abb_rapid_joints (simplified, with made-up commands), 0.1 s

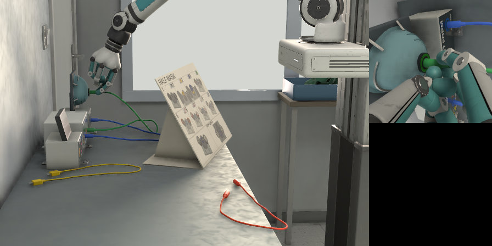R joints 26 59 68 17 29 -155, 771 -307 166, 44 -5 -90, -38 89 -24, 25, tips 0 31 90, 21 -2 150, 13 17 151, 8 -5 125, 18 4 106. Torso joints 850. Base. Camera 616 1827 515, -8 -97 -22, -100 8 1
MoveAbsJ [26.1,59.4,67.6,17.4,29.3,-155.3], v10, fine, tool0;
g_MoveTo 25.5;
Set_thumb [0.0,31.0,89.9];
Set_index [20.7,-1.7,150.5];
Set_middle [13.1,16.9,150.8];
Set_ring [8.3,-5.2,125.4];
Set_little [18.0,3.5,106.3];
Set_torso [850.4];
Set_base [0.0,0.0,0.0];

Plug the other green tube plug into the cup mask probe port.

MoveAbsJ [25.9,59.8,66.9,17.9,28.8,-155.6], v60, fine, tool0;
g_MoveTo 10.7;
Set_thumb [0.0,27.4,99.5];
Set_index [9.0,0.0,145.5];
Set_middle [6.3,3.5,144.6];
Set_ring [10.0,-13.7,115.3];
Set_little [21.2,8.2,95.2];
Set_base [0.1,-0.1,0.0];
